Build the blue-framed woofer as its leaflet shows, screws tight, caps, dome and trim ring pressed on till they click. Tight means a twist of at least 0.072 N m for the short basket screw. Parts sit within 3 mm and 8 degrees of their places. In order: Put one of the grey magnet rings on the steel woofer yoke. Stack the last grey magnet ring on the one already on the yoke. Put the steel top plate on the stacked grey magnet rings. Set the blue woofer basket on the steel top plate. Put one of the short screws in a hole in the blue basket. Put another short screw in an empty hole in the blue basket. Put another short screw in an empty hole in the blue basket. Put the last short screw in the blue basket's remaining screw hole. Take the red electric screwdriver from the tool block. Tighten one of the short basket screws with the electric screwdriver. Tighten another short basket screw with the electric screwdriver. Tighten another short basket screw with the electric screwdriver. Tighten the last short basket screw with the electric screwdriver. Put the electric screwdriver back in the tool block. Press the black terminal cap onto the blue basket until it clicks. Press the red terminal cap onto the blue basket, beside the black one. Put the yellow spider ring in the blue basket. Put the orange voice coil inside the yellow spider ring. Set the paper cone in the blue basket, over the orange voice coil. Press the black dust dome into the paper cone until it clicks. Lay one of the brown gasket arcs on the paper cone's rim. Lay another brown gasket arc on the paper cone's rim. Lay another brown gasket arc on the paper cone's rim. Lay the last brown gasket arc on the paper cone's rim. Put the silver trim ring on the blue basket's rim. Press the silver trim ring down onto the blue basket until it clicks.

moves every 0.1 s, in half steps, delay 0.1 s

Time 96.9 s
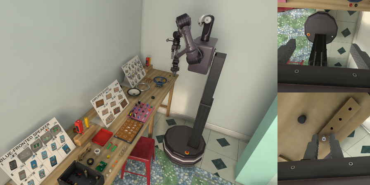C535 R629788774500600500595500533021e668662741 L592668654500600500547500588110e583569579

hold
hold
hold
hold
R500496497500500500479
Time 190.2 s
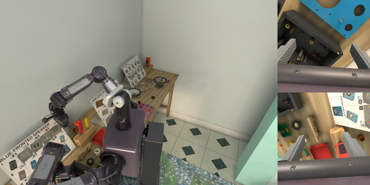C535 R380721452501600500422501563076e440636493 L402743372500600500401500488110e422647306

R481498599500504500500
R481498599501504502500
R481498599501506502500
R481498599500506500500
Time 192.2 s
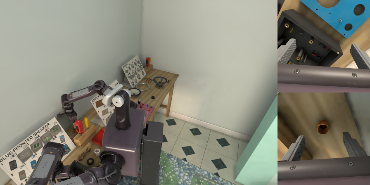C535 R366772512500600500435500576076e436674512 L401743372500600500401500488110e422647306

hold
hold
hold
hold
R502496496
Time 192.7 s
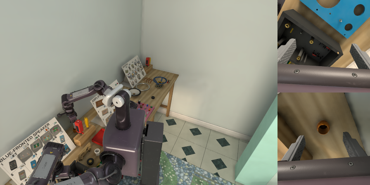C535 R366772512500600500435500576076e436674512 L401743372500600500401500488110e422647306

R502496496
hold
hold
R504534499500502500470
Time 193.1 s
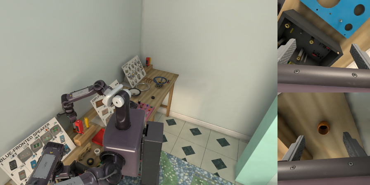C535 R366772512500600500435500576076e436673512 L401743372500600500401500488110e422647306

R504566499
R504566499
R503546500500500500500
R504524499
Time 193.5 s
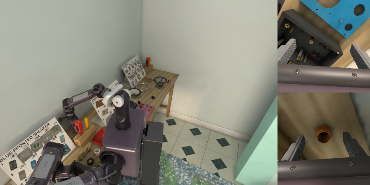C535 R366784512500600500435500576075e434679511 L401743372500600500401500488110e422647306

hold
hold
hold
hold
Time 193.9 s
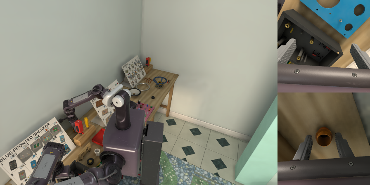C535 R366786512500600500435500576046e433681510 L401743372500600500401500488110e422647306

hold
R502498499500500500470
hold
hold
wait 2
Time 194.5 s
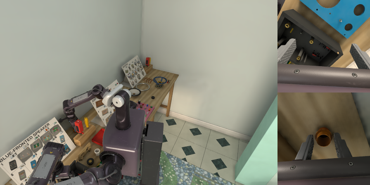C535 R366786512500600500435500576033e433681510 L401743372500600500401500488110e422647306

hold
R503494500
R503486500
R502464499500496503500
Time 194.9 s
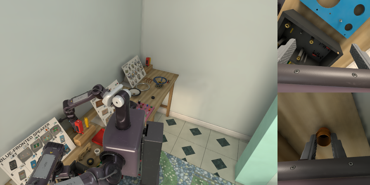C535 R366786512500600500435500576027e433681510 L401743372500600500401500488110e422647306

R500434497498492507500
R499410496496488508500
R500398497496486508500
R500394497498486507500
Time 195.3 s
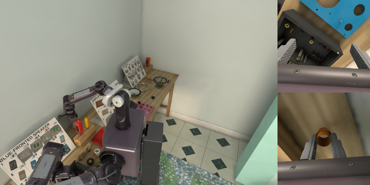C535 R365773512496600498431498573027e438674515 L401743372500600500401500488110e422647306

R499394498498486507500
R499394498499484506500
R500394497499484506500
R505394493501486504500
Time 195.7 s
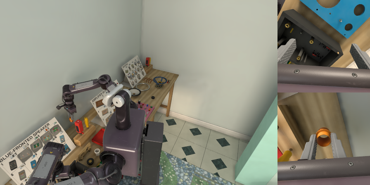C535 R365750512490599496423495564027e444663518 L401743372500600500401500488110e422647306

R511394491501486504500
R523400478500484503500e521452493
R540414464501484502500e532446494
R557434450503486500500e544450500
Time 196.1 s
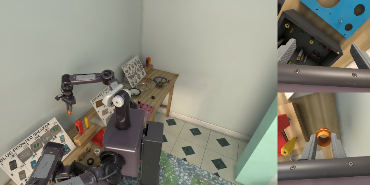C535 R367727509487599495417492555027e450653518 L401743372500600500401500488110e422647306

R571456439503486500500e549466509
R578478431502484499500e546484514
R579492429502484499500e541490512
R579500429502486499500e538488508
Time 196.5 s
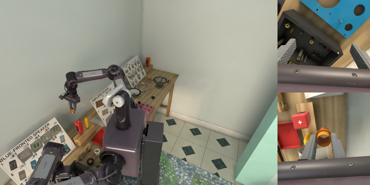C535 R381716497487599496411490544027e462646521 L402743372500600500401500488110e422647306

R581504428500486497500e531492506
R581512428502484496500
R578528431503484495500
R565550441502486493500
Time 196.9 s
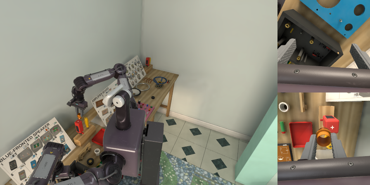C535 R399718482489599496406490534027e470645523 L401743372500600500401500488110e422647306

R553574454501486494500
R536590468502484493500
R520598483502484493500
R511600494502486493500
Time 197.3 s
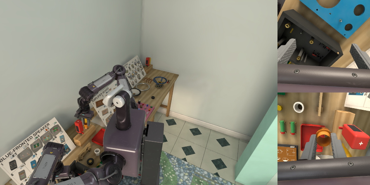C535 R410733472494600498403494522027e466648524 L401743372500600500401500488110e422647306

R507596499504486492500
R504570499503490495500
R504532499
R503504500500498500500
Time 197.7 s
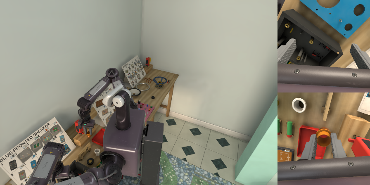C535 R411753471500600500401500512027e457654522 L401743372500600500401500488110e422647306

hold
hold
B498499500
B493497500
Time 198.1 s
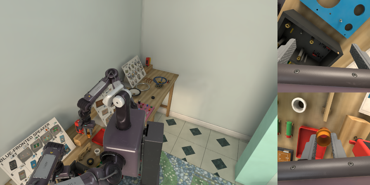C535 R412753471500600500401500511027e456654522 L402743372500600500401500488110e422647306

B485494500
B477490500
B470486500
B463483500
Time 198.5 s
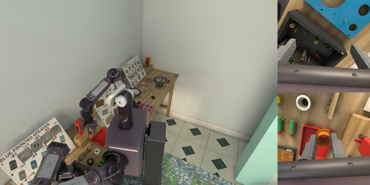C535 R417754472500600500401500511027e463654524 L407744374501600500401501488110e428647307

B456480499
B451478499
B447476500
B443475500
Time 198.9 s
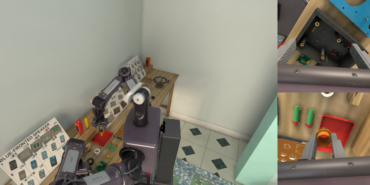C535 R438753478500600500401500512027e483654530 L427743380500600500401500488110e448647313

B440474500
B438473500
B438472499
B437471499
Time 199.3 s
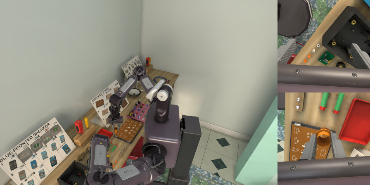C535 R466753486500600500401500512027e510654537 L455743387500600500401500488110e476647320

R500500500 B438472500
B441473500
B443475499
B447477500
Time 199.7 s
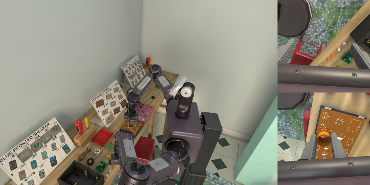C535 R495753494500600500401500512027e539654545 L484743395500600500401500488110e504647329

B452479500
B458481500
B463483499
B470486500
